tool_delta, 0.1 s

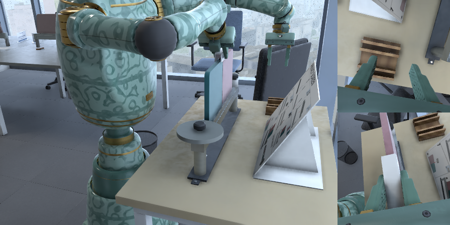R 167 242 1086, 25 73 64, 93 0 -36, 23. L 434 337 1301, -9 97 -22, -93 0 37, 56. Base. Camera 559, -2 38 92, 100 4 0

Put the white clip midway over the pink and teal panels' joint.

R497500503500500500477 L500500500 B500500500
